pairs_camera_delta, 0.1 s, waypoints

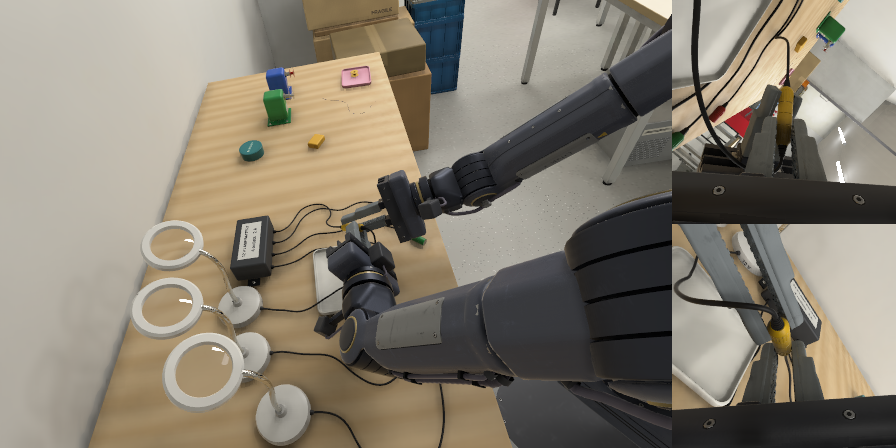R 26 1 672, -90 32 29, -40 -87 -28, 12. L 35 16 630, -6 -56 83, -67 -59 -45, 12. Camera 576, -15 -66 -74

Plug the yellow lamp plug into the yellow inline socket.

R: position x=+1 y=+0 z=+1 rotation rx=+0.0 ry=+0.2 rz=+0.0 grip=-12 | L: position x=+0 y=+0 z=+0 rotation rx=-0.3 ry=-0.4 rz=-0.4 grip=-12
